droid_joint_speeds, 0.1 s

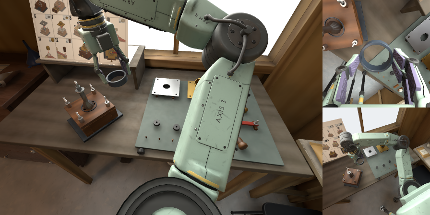R joints 23 117 -72 97 -62 109 35, 614 217 204, 1 -12 -99, 72 -69 9, 69. Torso joints 618. Base. Camera 234 10 486, 66 9 -75, 13 -99 0

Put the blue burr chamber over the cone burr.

[-0.36, 0.13, 0.09, -0.32, 0.13, 0.04, -0.06, 0.51, 0.000, 0.000, 0.000, 0.00]
